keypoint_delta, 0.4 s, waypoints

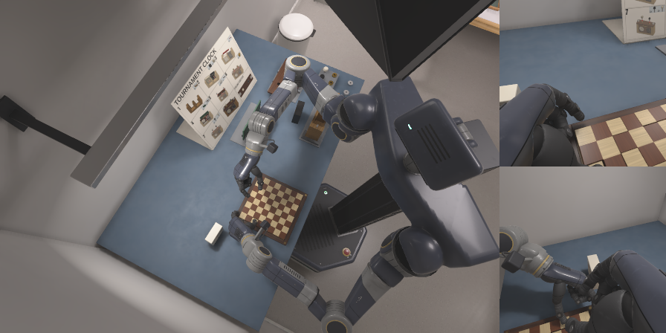R 39 995 276, 34 76 -55, -85 0 -52, 20, tips 15 23 124, 15 71 126, 6 43 74, -10 40 66, -21 39 60. L 11 1167 216, 26 82 52, 90 -1 -43, 41, tips 15 -8 124, 15 -83 126, 6 -44 74, -10 -40 66, -22 -39 59. Base. Camera 1208, 2 94 34, 100 -2 0

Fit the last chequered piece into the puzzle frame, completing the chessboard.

R500500500504500502496500498t500500500i500500500m500500500r500500499l500500500 L499476500497499502505499498t500498500i500500500m500500500r500500500l500500500 B500500500
